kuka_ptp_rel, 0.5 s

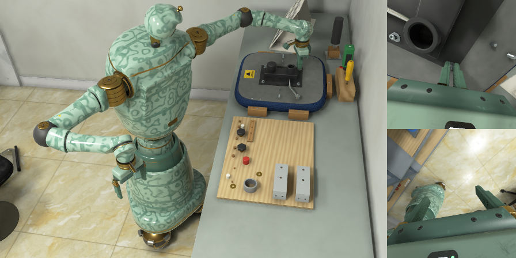R joints 105 93 -97 129 121 -106 70, 358 -408 110, -1 0 -100, 0 -100 0, 110. L joints 85 90 -82 67 123 -98 -126, 376 692 87, 0 0 -100, -74 68 0, 10. Torso joints 240. Base. Camera 1353 -1008 1367, -55 52 -66, 72 69 -6

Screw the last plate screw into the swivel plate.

R: PTP_REL {A1 0.00, A2 0.13, A3 -0.01, A4 0.03, A5 -0.03, A6 0.05, A7 -0.12}
L: PTP_REL {A1 -0.01, A2 0.61, A3 0.16, A4 1.55, A5 -0.09, A6 -0.10, A7 1.01}
L: GRIP(7.4)
